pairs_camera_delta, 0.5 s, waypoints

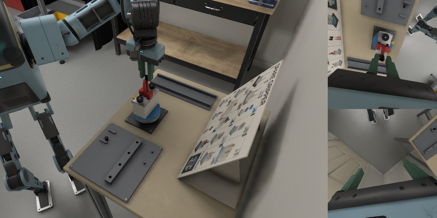R -507 38 445, -3 68 74, 88 -33 34, 110. L -58 -113 778, -3 68 73, -87 -38 32, 20. Base. Camera 1554, 3 -68 -74

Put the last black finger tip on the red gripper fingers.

L: position x=-48 y=+28 z=-34 grip=+3 | base forward=+0 left=+0 turn_left=+0.0
